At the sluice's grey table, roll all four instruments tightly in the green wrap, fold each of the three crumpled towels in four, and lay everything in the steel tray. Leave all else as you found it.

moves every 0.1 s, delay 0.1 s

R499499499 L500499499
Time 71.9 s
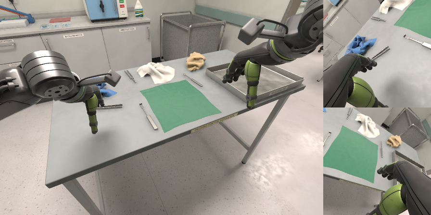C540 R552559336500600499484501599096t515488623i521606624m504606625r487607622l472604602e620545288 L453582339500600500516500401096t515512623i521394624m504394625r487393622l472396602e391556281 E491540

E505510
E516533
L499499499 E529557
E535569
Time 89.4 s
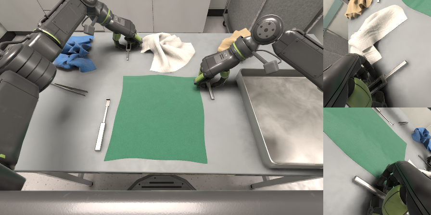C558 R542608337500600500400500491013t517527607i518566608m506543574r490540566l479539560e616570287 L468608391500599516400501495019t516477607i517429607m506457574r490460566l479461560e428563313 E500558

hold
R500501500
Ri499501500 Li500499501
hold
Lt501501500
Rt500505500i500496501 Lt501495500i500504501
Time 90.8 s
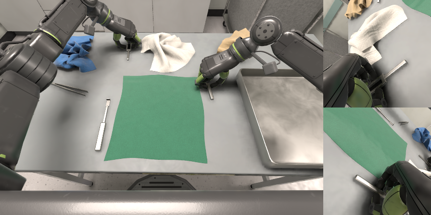C558 R542609337500600500400500491002t517534606i518558608m506543574r490540566l479539560e615571287 L468608391501599516400501495009t517471606i518438607m506457574r490460566l479461560e428563314 E500558

Rt501501499i501498499m500500498r500500498l500500499 Lt500500499i500500501
R500499499t501504497i501496497m500500497r500500497l501500497 L498500499t500498498i500502498m500500499r500500499l500500499
R500498499m500500497 L498499499t501496498i501504498m500500497r500500497l501500497
R500495499t500505498i500495498m500500497r500500497l501500497 L499496498
R499492499m500500497r500500497l501500498 L499493498t501495498i501505498m500500497r500500497
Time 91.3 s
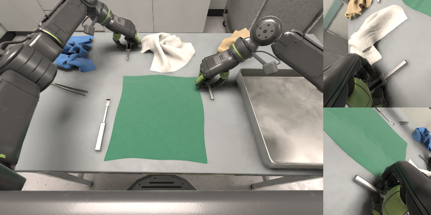C558 R542609337500600500400500491001t518534606i519558607m506543572r490540564l479540558e615571287 L468608391500599516400501495007t518470606i518438607m506457573r490460565l479461559e428563313 E500558

R499491499m500500497l500500498 L499491498t500496498i501505498m500500497r500500497l501500497
R499491499t501505498i501495498m500500497r500500497l500500498 L500490499t499498499i500504499m500500497
R499490499 L500490499t499499499i500503499m500500497r500500497
R499489499m500500497r500501497l500501498 L500490498t499498499i500504498m500500497r500499498l500499499
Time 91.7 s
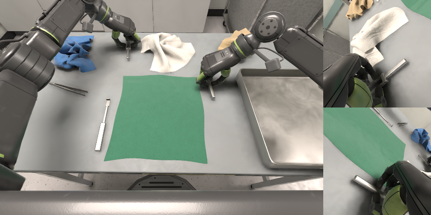C558 R542606337500600500400500491001t517534606i518557608m506544568r490540561l479540555e616570288 L468605391500599516400501495007t518469606i518438608m506456569r490460561l479461555e428562313 E500558

R500489499 L499489497t500498499i501505498m500499498l500499499
R500488498m500500497r500501498l500501498 L499489496t500497499m500499498r500499499l500499499
R500488498 L500489496i501506497m500499498r500499498l500499498e496493500
R499488498 L500488495t500496498m500500498
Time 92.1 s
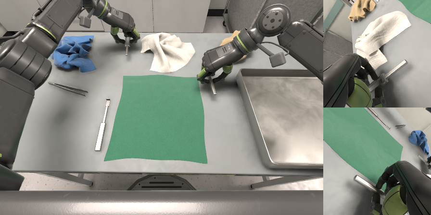C558 R542601336500600500400500491001t518534606i519557608m506544565r490541558l478541553e616568288 L468601390500599516400501495007t518469607i518438608m506456566r490459559l479460554e426560313 E500558

R499488498m500501499r500501499l500501499 L499488495m500500498r499499498l500499498
R499489498 L499490495i501506497
R500492499 L499493497r500499498
R500495499i501495497m500501499r499501499 L500495498
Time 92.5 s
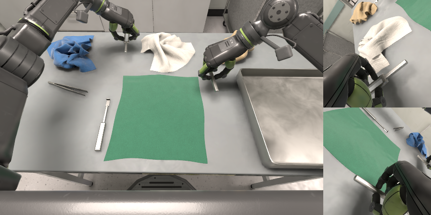C558 R542597336500600500400500491002t518534606i519557608m506544563r490542557l478542551e616566289 L468597389500599516400501495007t518469607i518438608m506455564r490458557l478458552e424558313 E500558

R499497499 L500497498
R499498499
Re501496500
hold
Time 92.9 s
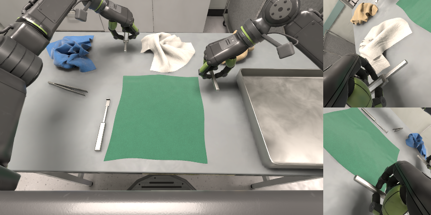C558 R542596336500600500400500491002t518534606i519557608m506545562r490542556l478542551e615566289 L468596388500599516400501495007t518469607i518438608m506455563r490458556l478458551e423558313 E500558

hold
hold
hold
L500498498
L500497497
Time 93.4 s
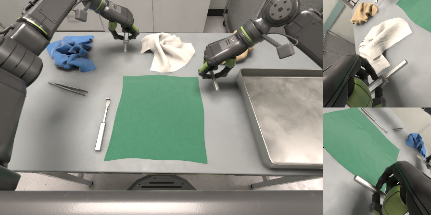C558 R542596336500600500400500491002t518534606i519557608m506545562r490542556l478542551e616565289 L468596388500599516400501495007t518469607i518438608m506455563r490458556l478458551e423558313 E500558

L499498498
hold
hold
hold
R500497499 L500496498
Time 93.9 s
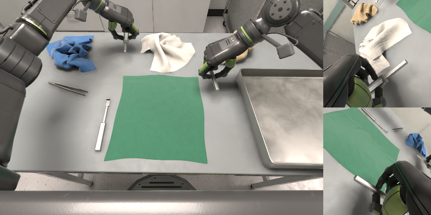C558 R542596336500600500400500491002t518534606i519557608m506545562r490542556l478542551e616565289 L468596388500599516400501495007t518469607i518438608m506455563r490458556l478458551e423558312 E500558

R500490499e500493500 L500490498e502492501
R500482499e499484500 L499482499e502483501
R499476499e499478501 L499475499e502476501
R499473499e499477501 L500473499e502475501
